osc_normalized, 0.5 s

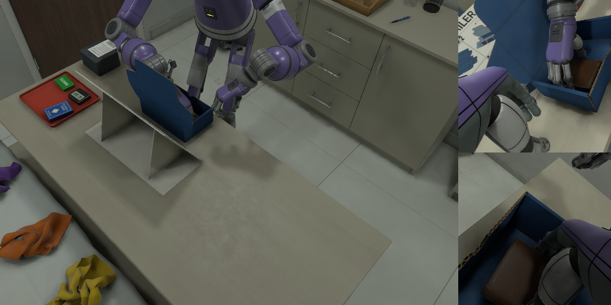R 476 80 19, 0 0 -100, 32 95 0, 85, tips 15 -2 125, 21 98 126, 4 98 125, -13 98 122. L 481 261 138, 1 0 -100, -58 81 -1, 32, tips 15 -23 124, 21 -70 125, 4 -71 125, -13 -71 122. Base. Camera 1415 625 1121, -60 -22 -77, -38 92 3

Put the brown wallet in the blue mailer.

[0.000, 0.000, 0.000, 0.000, 0.000, 0.000, -0.94, -0.004, -0.157, -0.005, 0.000, 0.104, -0.010, -0.001, 0.057, -0.001, 0.000, 0.053, -0.003, 0.000, 0.000, 0.000, 0.000, 0.000, 0.000, 0.33, 0.000, 0.000, 0.000, 0.000, 0.000, 0.000, 0.000, 0.000, 0.000, 0.000, 0.000, 0.000, 0.000, 0.000, 0.000]
